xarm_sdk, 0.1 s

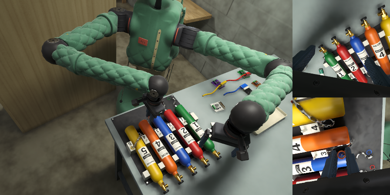R 690 151 102, -1 0 -100, -68 -74 1, 19. L 826 426 222, 0 0 -100, 0 -100 0, 110. Camera 1208 184 832, -65 -8 -76, -26 96 12
right.set_servo_cartesian([689.9, 150.6, 101.7, 179.6, 0.1, -42.5])
right.set_gripper_position(144)
left.set_servo_cartesian([825.9, 426.3, 222.4, 180.0, 0.1, 0.1])
left.set_gripper_position(850)

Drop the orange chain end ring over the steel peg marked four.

right.set_servo_cartesian([731.7, 169.3, 97.9, 179.8, -0.3, -43.5])
right.set_gripper_position(0)
left.set_servo_cartesian([826.2, 425.9, 221.7, 180.1, 0.0, 0.1])
